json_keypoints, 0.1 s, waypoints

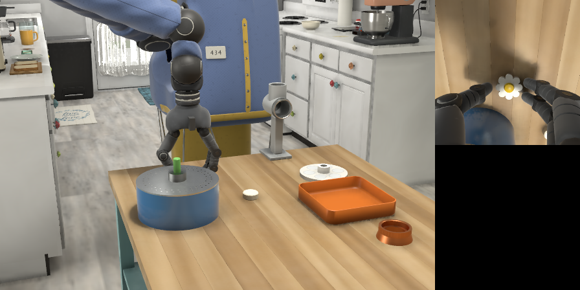R 643 -255 35, 0 0 -100, 0 100 0, 58, tips 0 -41 176, 15 40 178, -15 40 178. Camera 1964 -529 538, -92 24 -31, 26 97 -1
{"arm": {"points": [643.2, -254.7, 155.2, 643.3, -294.1, 35.2, 643.5, -215.6, 35.1], "thumb": [0.0, -40.9, 176.1], "index": [15.2, 40.3, 177.5], "middle": [-15.2, 39.9, 177.7]}}

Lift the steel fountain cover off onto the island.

{"arm": {"points": [650.6, -257.1, 218.3, 650.4, -297.2, 98.2, 650.5, -216.6, 98.4], "thumb": [0.0, -41.6, 176.1], "index": [15.2, 40.2, 177.6], "middle": [-15.2, 40.9, 177.7]}}
